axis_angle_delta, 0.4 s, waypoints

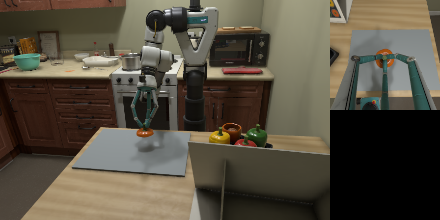R 505 -235 103, 54 -7 -84, -52 -81 -27, 9, tips 0 -13 199, 8 5 199, -9 5 199. Base. Camera 1356 -89 544, -91 -7 -40, -5 100 -4

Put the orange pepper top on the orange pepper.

position: -1.2 17.3 4.7; rotation: 0.02 0.00 1.00 20.6; gripper: 0.0; thumb: 0.0 0.9 -0.3; index: -1.1 -0.9 -0.5; middle: 1.1 -0.7 -0.5
base: 0.0 0.0 0.0
